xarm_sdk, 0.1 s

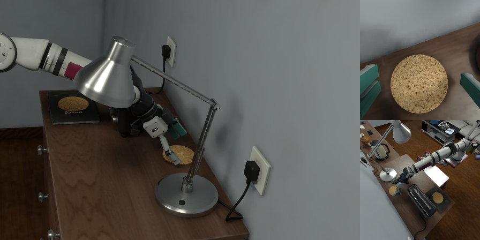R 162 -871 27, -17 -65 -74, -94 34 -9, 120. Camera -944 -409 806, 81 -33 -49, -30 -94 13
arm.set_servo_cartesian([162.1, -870.7, 27.1, -173.4, -41.4, -114.3])
arm.set_gripper_position(850)

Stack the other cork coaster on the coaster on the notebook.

arm.set_servo_cartesian([161.7, -881.2, 18.5, -173.8, -41.8, -114.0])
